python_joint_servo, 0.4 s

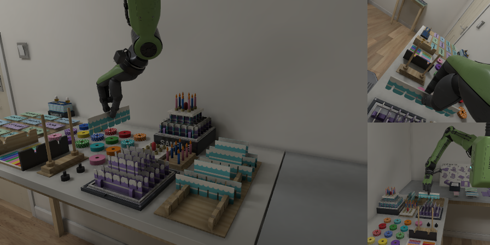R joints -51 121 108 33 57, 377 -287 191, -2 9 -100, 17 98 8, 0, tips 15 39 124, 17 53 125, 6 44 67, -10 41 59. Torso joints 836. Base. Camera -161 -729 367, 88 37 -29, 39 -92 0
arm.servo_j([-0.888, 2.116, 1.886, 0.569, 0.991])
arm.gripper.move(0.000)
arm.move_thumb(0.015, 0.039, 0.124)
arm.move_index(0.017, 0.053, 0.125)
arm.move_middle(0.006, 0.044, 0.067)
arm.move_ring(-0.010, 0.041, 0.059)
torso.move(0.836)
base.move(0.000, 0.000, 0.000)

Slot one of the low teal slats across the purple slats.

arm.servo_j([-0.888, 2.116, 1.887, 0.567, 0.990])
arm.move_thumb(0.016, 0.045, 0.123)
arm.move_index(0.017, 0.047, 0.124)
torso.move(0.788)
